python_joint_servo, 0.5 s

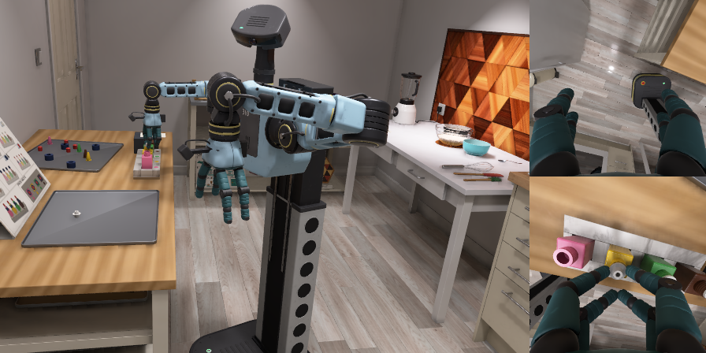R joints 91 129 -94 113 87 -87 78, 203 -583 953, 1 -1 -100, -8 -100 1, 18, tips 18 -17 130, 19 17 131, -19 7 128, -19 -7 128. L joints 0 108 15 105 112 -99 110, 388 419 1124, 0 0 -100, 0 -100 0, 112, tips 19 66 131, 19 -66 131, -19 -66 131, -19 66 131. Torso joints 706. Base. Camera 772 1170 1482, -51 -79 -33, -85 52 7
right.servo_j([1.593, 2.259, -1.642, 1.968, 1.525, -1.516, 1.363])
right.gripper.move(0.018)
right.move_thumb(0.018, -0.017, 0.130)
right.move_index(0.019, 0.017, 0.131)
right.move_middle(-0.019, 0.007, 0.128)
right.move_ring(-0.019, -0.007, 0.128)
left.servo_j([0.003, 1.887, 0.261, 1.840, 1.952, -1.729, 1.913])
left.gripper.move(0.112)
left.move_thumb(0.019, 0.066, 0.131)
left.move_index(0.019, -0.066, 0.131)
left.move_middle(-0.019, -0.066, 0.131)
left.move_ring(-0.019, 0.066, 0.131)
torso.move(0.706)
base.move(0.000, 0.000, 0.000)

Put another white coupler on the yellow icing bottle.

right.servo_j([1.592, 2.260, -1.639, 1.968, 1.527, -1.518, 1.362])
right.gripper.move(0.022)
right.move_thumb(0.018, -0.020, 0.130)
right.move_index(0.019, 0.020, 0.131)
right.move_middle(-0.019, 0.010, 0.127)
right.move_ring(-0.019, -0.010, 0.128)
